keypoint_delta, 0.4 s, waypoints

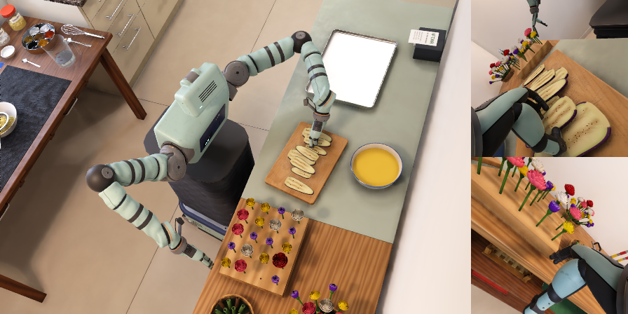R -424 1614 501, -4 100 3, 85 5 -52, 81, tips 13 -10 103, 18 89 104, 3 90 105. L 35 1646 974, 0 100 0, 37 0 93, 22, tips 14 -15 90, 14 -62 91, 5 -36 59. Base. Camera 1672, -16 86 49, 98 18 0

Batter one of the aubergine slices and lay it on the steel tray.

R500500500 L538470476489500485508499511t500497499i500505499m500500496
